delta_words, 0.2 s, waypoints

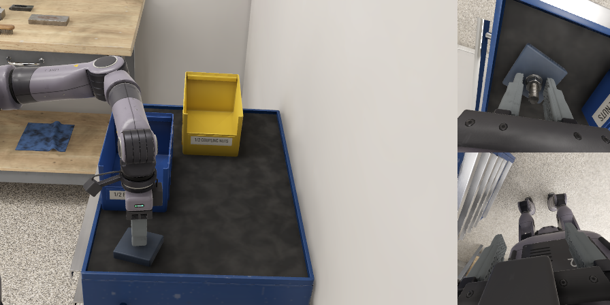R -484 613 889, 0 100 0, -68 0 -73, 94. L -123 809 900, 0 100 -1, -16 1 99, 33. Camera 858, 4 55 83, 100 -7 0

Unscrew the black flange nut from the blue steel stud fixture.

R right 0 L right 0 cw 29
